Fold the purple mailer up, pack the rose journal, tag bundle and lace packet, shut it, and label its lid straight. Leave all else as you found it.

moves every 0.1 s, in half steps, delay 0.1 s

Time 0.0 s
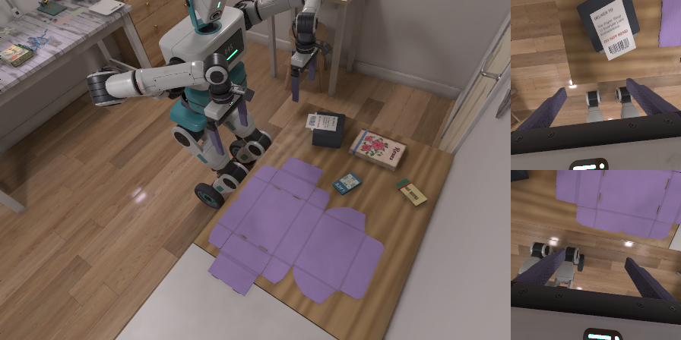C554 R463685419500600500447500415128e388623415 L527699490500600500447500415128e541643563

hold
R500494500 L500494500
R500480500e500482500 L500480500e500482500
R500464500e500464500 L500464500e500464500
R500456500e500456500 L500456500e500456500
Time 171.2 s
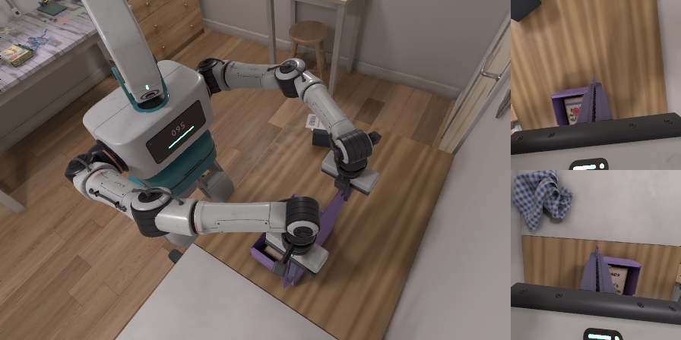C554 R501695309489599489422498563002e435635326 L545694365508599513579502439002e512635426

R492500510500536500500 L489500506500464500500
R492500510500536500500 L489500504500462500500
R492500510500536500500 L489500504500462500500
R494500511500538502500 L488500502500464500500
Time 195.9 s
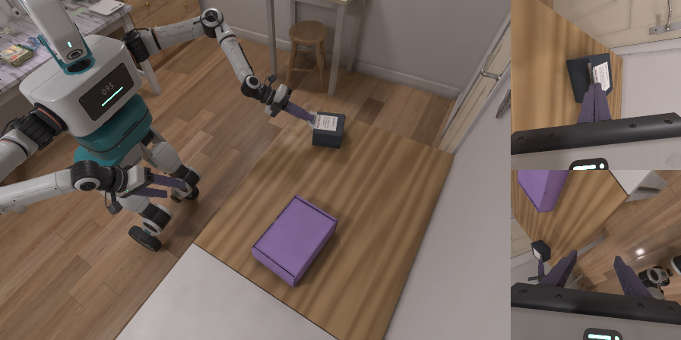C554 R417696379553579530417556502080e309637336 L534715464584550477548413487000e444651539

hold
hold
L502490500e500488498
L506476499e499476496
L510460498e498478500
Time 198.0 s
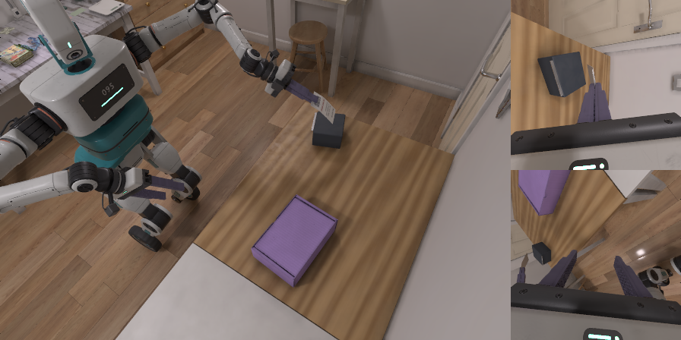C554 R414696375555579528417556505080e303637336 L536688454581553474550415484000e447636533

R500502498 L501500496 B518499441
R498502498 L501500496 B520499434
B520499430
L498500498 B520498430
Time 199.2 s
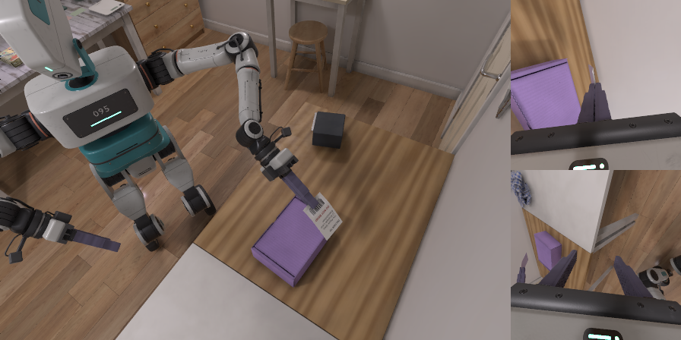C554 R379696336561579502427556540080e264638348 L523688355562553442539415464000e476636468

R500500500
hold
hold
L494502499
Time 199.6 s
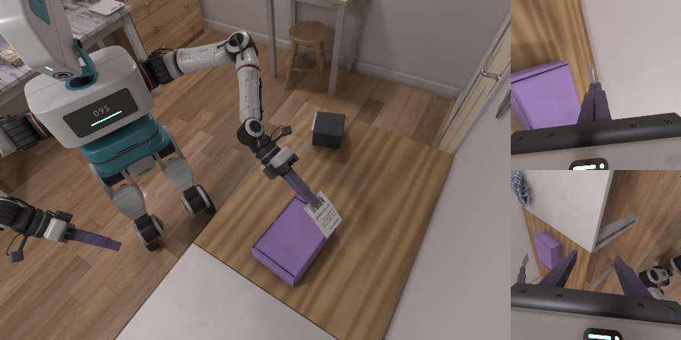C554 R379696336561579502427556540080e264637348 L523688356562553442539415464000e476636468

L467508488505498505500
L437514478511494512500
L422516475513492514500
L426516478513494512500
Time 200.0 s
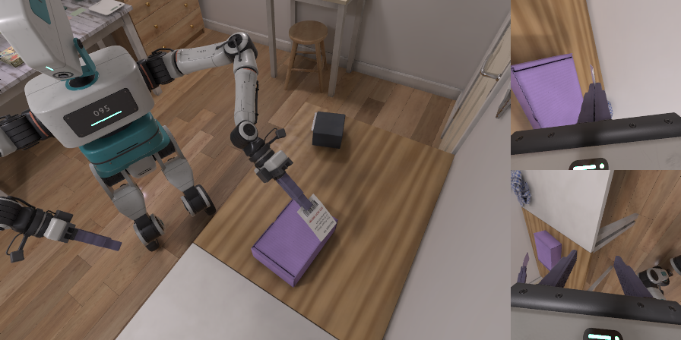C554 R379696336561579502427555540080e264637348 L516690353561558445543418462000e475635464

L457512486507496507500
L487504494503498504500
hold
hold
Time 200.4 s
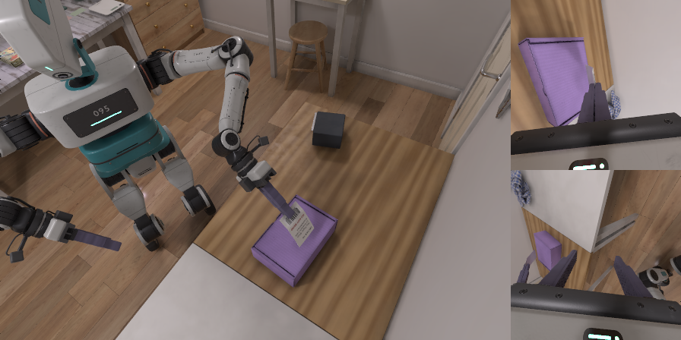C554 R379696336561579502427556540080e264637348 L505692350559564451549423459000e472633456

hold
hold
L502500502
L503500504
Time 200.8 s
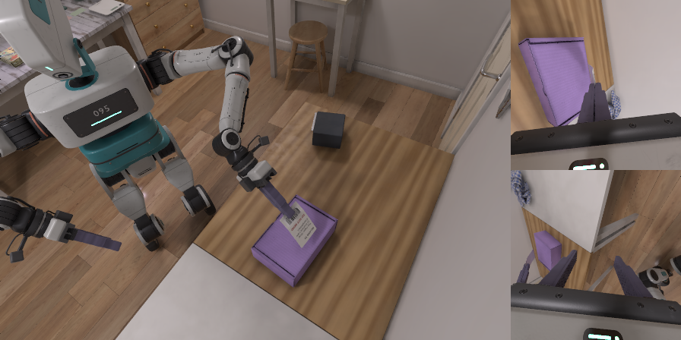C554 R379696336561579502427556540080e264637348 L505692350559564451549423459000e472633456

hold
hold
hold
L500526500e499504496
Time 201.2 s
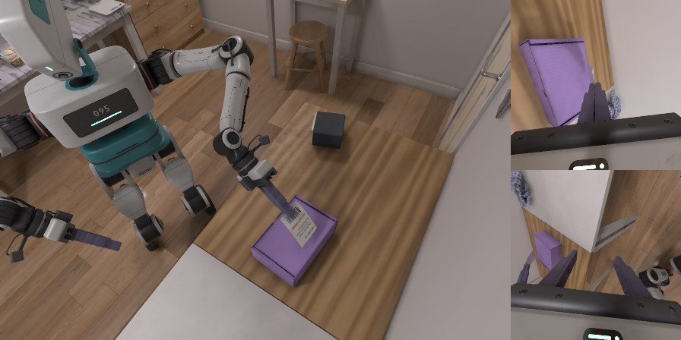C554 R379696336561579502427556540080e264637348 L506692351559564451549423459000e472633457

L498548502
L495552505
L489544508
L486540511
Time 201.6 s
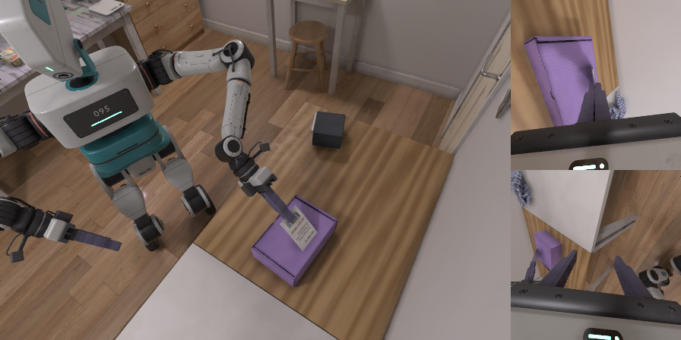C554 R379696336561579502427556540080e264638348 L505701351559564451549423459000e473636456

L486538511
L489536508
L491534508
L493532505
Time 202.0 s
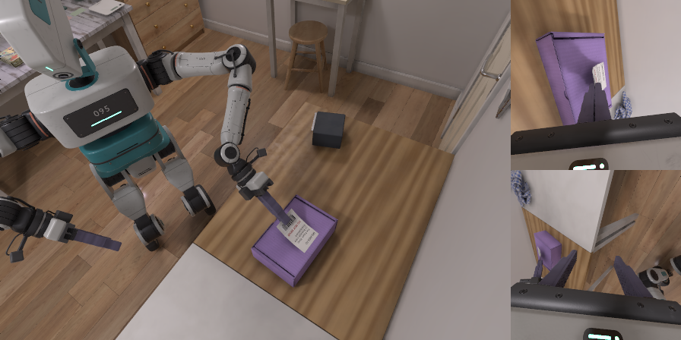C554 R379696336561579502427556540080e264638348 L502710353559564451549423459000e473639456

L493532505
L496520503
hold
hold
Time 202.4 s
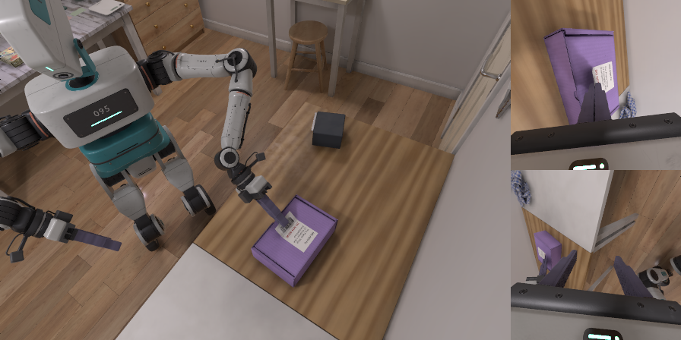C554 R379696336561579502427556540080e264638348 L501715354559564451549423459000e474642456

hold
L500498500500500500512
hold
hold
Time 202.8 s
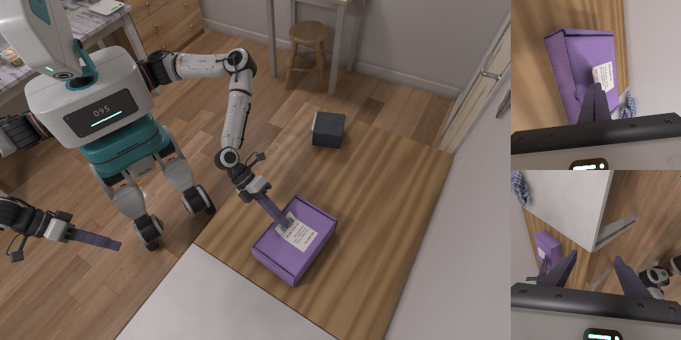C554 R379696336561579502427556540080e264638348 L501715354559564451549423459000e474642456

hold
hold
hold
L493496505
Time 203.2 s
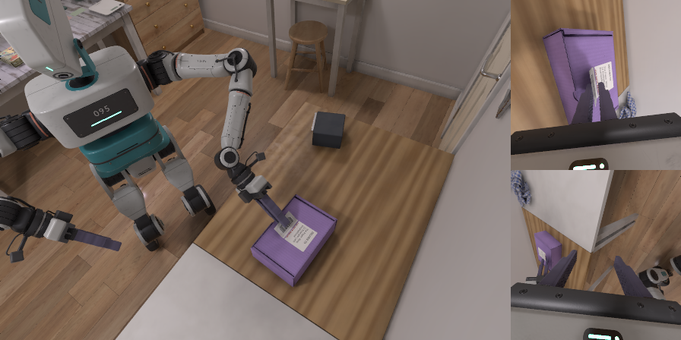C554 R379696336561579502427556540080e264638348 L501715354559564451549423459012e474642456

L482490514e499484506
L474484521e501480514
L472482524e503488518
L479488518
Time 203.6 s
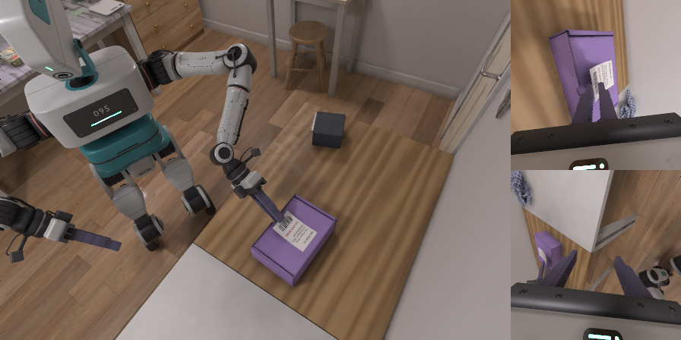C554 R379696336561579502427556540080e264637348 L497712358559564451549423459012e474640458

hold
hold
hold
hold
L522514489511500512488
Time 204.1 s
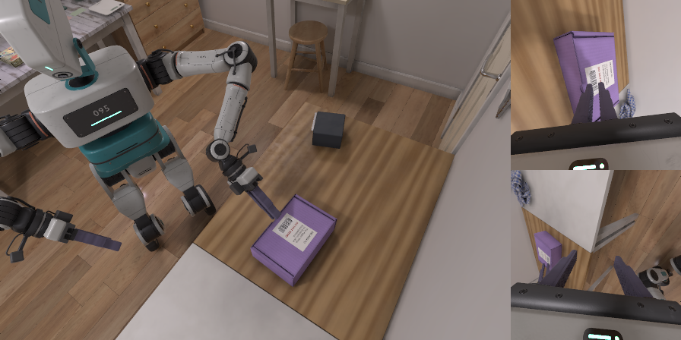C554 R379696336561579502427556540080e264637348 L495711360559564451549423459012e475639459

L541526480519500523500
L527526482511500516500
L507524495
L500516500500500500500
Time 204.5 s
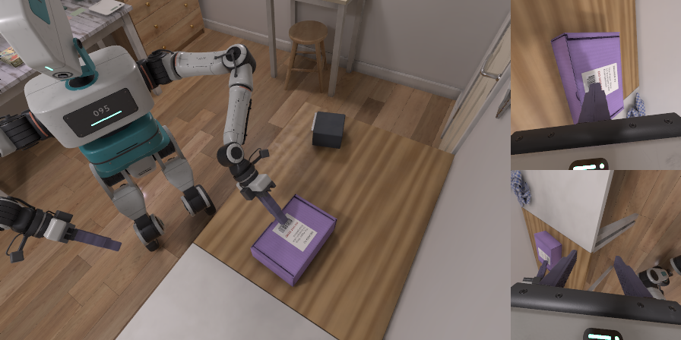C554 R379696336561579502427555540080e264637348 L501715356552574457557433453000e473639456

hold
L504492497
L509482494
L525484481
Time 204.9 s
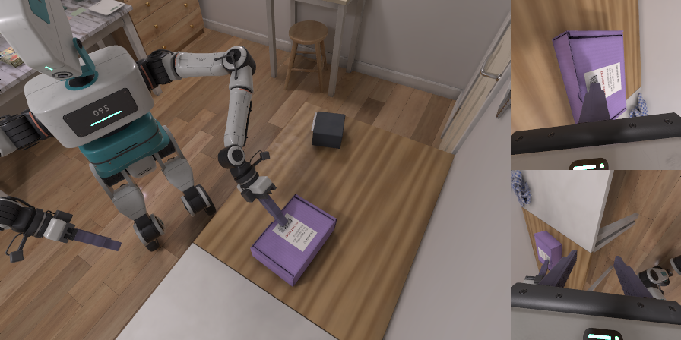C554 R379696336561579502427556540080e264637348 L501717356551574457557433453000e473640455

L537498470
L526512477
L508516490
L500512500
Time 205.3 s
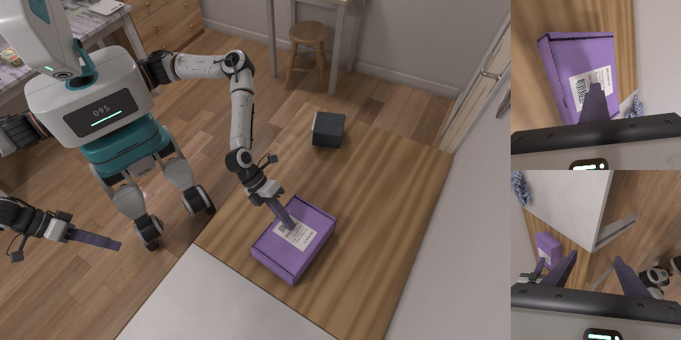C554 R379696336561579502427555540080e264637348 L507716351551574457557433453000e472641452

L500504500
L502494500
L509484494
L525484481
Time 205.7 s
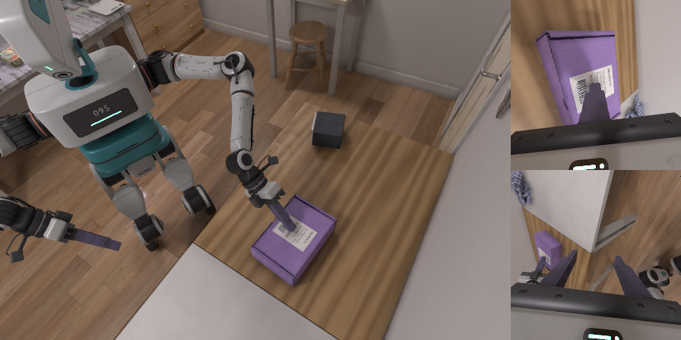C554 R379696336561579502427556540080e264637348 L507717351552574457557433453000e472642451

L535496469
L526512479
L509518492
L500512500
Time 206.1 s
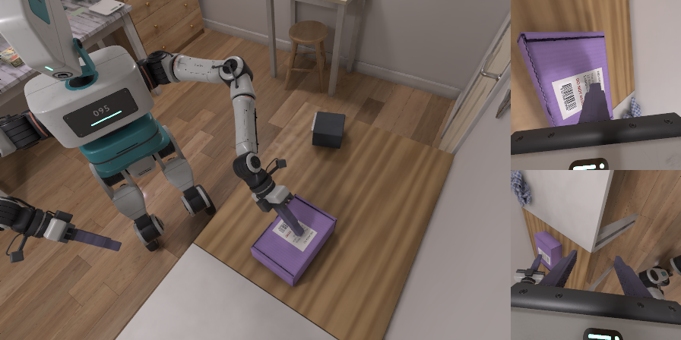C554 R379696336561579502427555540080e264637348 L513716347551574457557433453000e471644447

L500506500
L502494498
L509484494
L525486481
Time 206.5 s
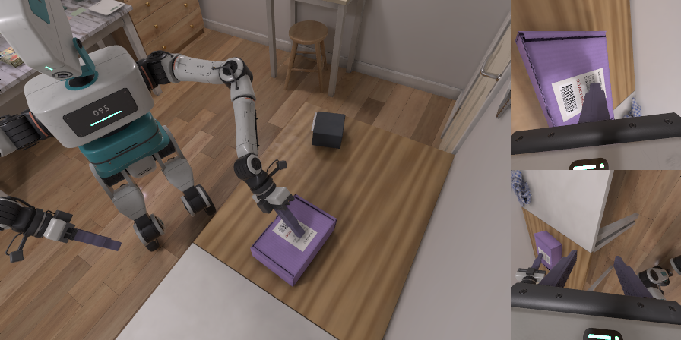C554 R379696336561579502427556540080e264637348 L513716346552574457557433453000e470644447

L535498471
L526512479
L509516492
L500512500
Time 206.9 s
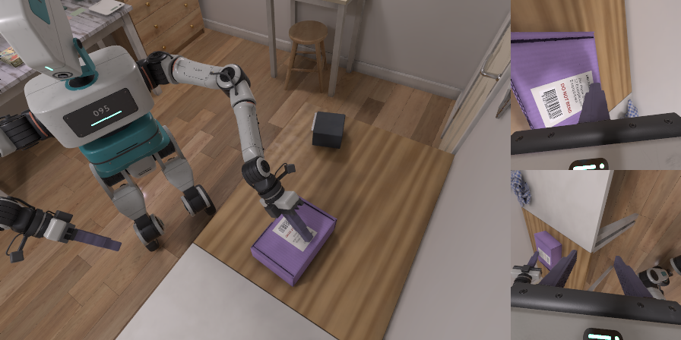C554 R379696336561579502427555540080e264637348 L519716342551575457557433453000e468647442

L500508500
hold
hold
L500492502e498486500
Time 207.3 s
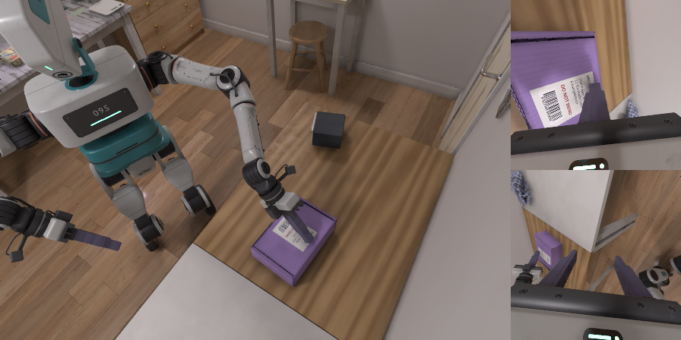C554 R379696336561579502427556540080e264637348 L519716342552574457557433453000e468647442

L499476506502500500514e500476508
L494462530500500500500
L491458559500500500529
L492460575
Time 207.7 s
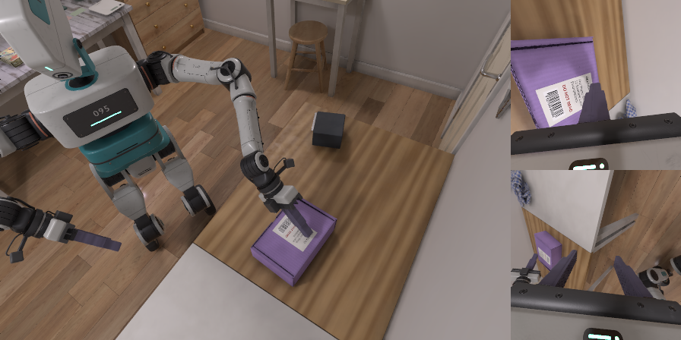C554 R379696336561579502427556540080e264637348 L518709348552574457557433453003e471641449

L491462579500500502540
L491464579500500502519
L489464582500500500517
L489464582
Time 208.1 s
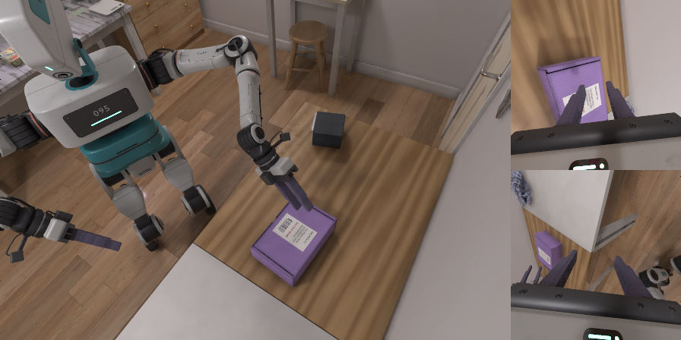C554 R379696336561579502427556540080e264637348 L516702363552574457557433453054e475637463

L490466575
L495478546
hold
hold
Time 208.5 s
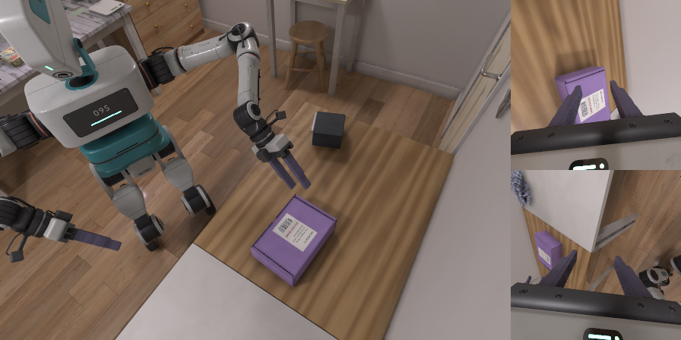C554 R379696336561579502427556540080e264637348 L514696376552574456557432453060e477636480

hold
hold
hold
hold
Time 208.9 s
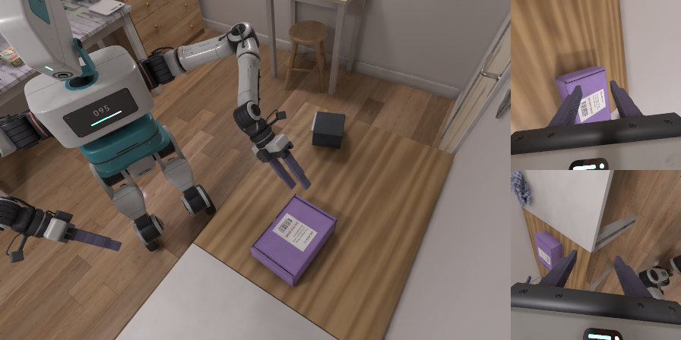C554 R379696336561579502427556540080e264637348 L514696376552574457557433453060e477635479

hold
hold
hold
hold
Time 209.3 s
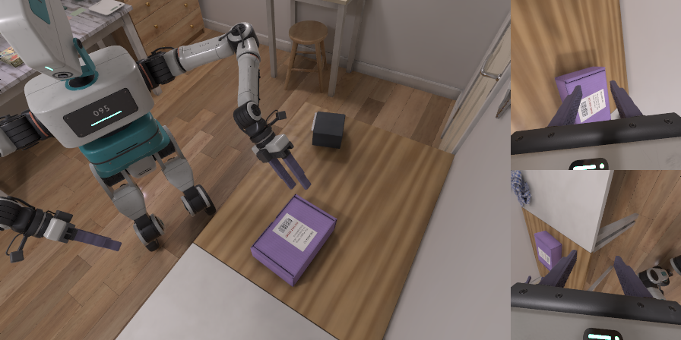C554 R379696336561579502427556540080e264637348 L514696376552574457557433453060e477635479

done
